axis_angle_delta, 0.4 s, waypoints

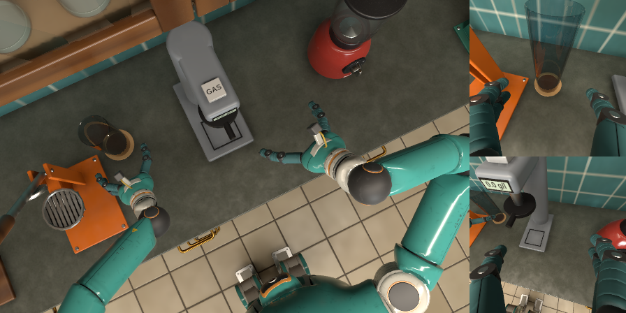R 480 -166 1211, 69 18 -70, 26 -97 0, 126, tips 0 -75 145, 12 74 146, -12 74 147. L 620 231 1017, 79 16 -60, 21 -98 1, 122, tips 0 71 146, 12 -69 147, -12 -68 146. Camera 376 21 2043, 13 -6 -99, -44 -90 0

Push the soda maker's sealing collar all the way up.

right position: 0.0 0.0 -0.1; rotation: -0.18 0.97 0.17 0.1; index: 0.0 0.0 0.1; middle: 0.0 0.0 0.0
left position: -0.9 -0.3 1.2; rotation: -0.17 0.98 -0.01 3.4; gripper: 12.3; thumb: 0.0 0.0 0.0; index: 0.0 0.0 0.0; middle: 0.0 0.0 0.0
